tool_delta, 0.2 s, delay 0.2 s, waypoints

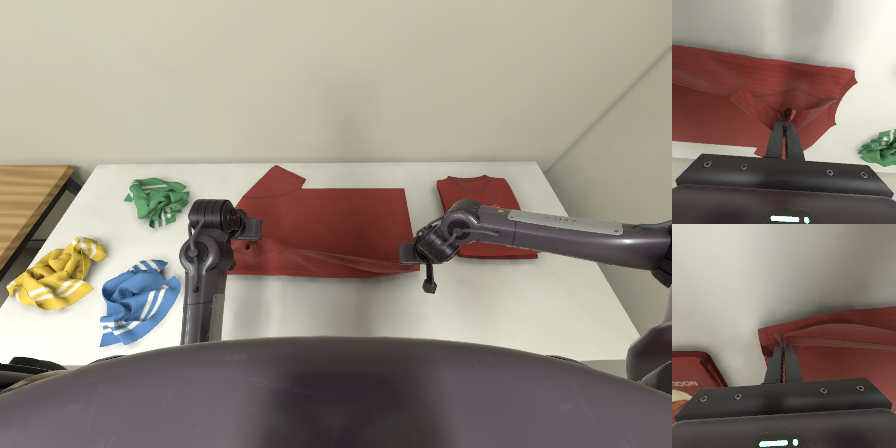R 219 681 295, 0 97 23, -100 0 -1, 3. L -235 600 332, 0 95 32, -100 0 -1, 4. Base. Head 0 58. Camera 1583, 0 85 53, 100 0 0

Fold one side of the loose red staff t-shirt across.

R511500497500495500497 L512500475500494500496 B500500500 E499500
